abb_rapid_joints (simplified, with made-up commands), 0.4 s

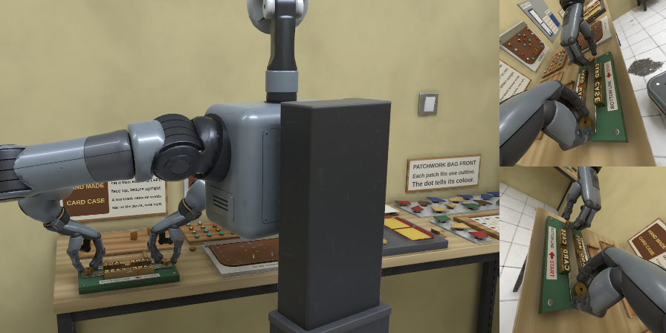R joints 80 39 -109 118 19 -47 89, 442 83 49, 3 1 -100, 74 67 3, 27, tips 17 25 124, 25 68 125, 6 68 124, -13 40 66. L joints 34 81 -51 106 114 -50 -61, 495 278 50, 0 -1 -100, -21 98 -1, 20, tips 17 -30 122, 25 -66 124, 6 -67 124, -14 -42 57. Torso joints 716. Base. Camera -795 635 578, 82 -54 -21, -55 -83 0
T_ROB_R: MoveAbsJ [79.8,39.5,-109.2,117.9,19.2,-47.2,89.4], v10, fine, tool0;
T_ROB_R: g_MoveTo 27.0;
T_ROB_R: Set_thumb [16.9,25.0,123.6];
T_ROB_R: Set_index [25.5,68.5,125.0];
T_ROB_R: Set_middle [5.6,68.4,124.4];
T_ROB_R: Set_ring [-13.1,40.3,66.5];
T_ROB_L: MoveAbsJ [34.2,80.7,-51.4,106.4,113.6,-50.0,-61.2], v10, fine, tool0;
T_ROB_L: g_MoveTo 20.4;
T_ROB_L: Set_thumb [17.4,-29.7,122.3];
T_ROB_L: Set_index [25.3,-66.0,124.0];
T_ROB_L: Set_middle [5.6,-67.3,124.1];
T_ROB_L: Set_ring [-13.5,-42.5,56.9];
Set_torso [715.6];
Set_base [0.0,0.0,0.0];

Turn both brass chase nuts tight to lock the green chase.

T_ROB_R: MoveAbsJ [90.2,39.8,-118.9,111.0,26.0,-13.9,65.2], v150, fine, tool0;
T_ROB_R: g_MoveTo 26.9;
T_ROB_R: Set_thumb [17.0,24.2,123.6];
T_ROB_R: Set_index [25.0,68.4,125.0];
T_ROB_R: Set_middle [5.6,67.9,124.3];
T_ROB_R: Set_ring [-13.2,40.5,66.1];
T_ROB_L: MoveAbsJ [29.3,88.7,-58.9,120.5,77.5,-24.5,-5.6], v150, fine, tool0;
T_ROB_L: g_MoveTo 20.7;
T_ROB_L: Set_thumb [17.5,-29.0,122.8];
T_ROB_L: Set_index [25.4,-65.8,124.0];
T_ROB_L: Set_middle [5.6,-68.0,124.0];
T_ROB_L: Set_ring [-13.3,-42.1,56.6];
